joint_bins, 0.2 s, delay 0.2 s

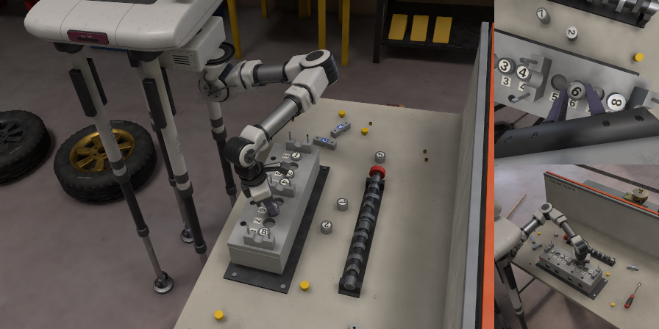R joints 1 108 90 113 82 96 36, 523 -352 965, 23 15 -96, 51 -86 -1, 33. Torso joints 621. Base. Camera 891 -1220 1997, -32 66 -68, 93 34 -11

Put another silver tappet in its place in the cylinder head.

128 127 130 129 130 127 127 51 128 128 128 128
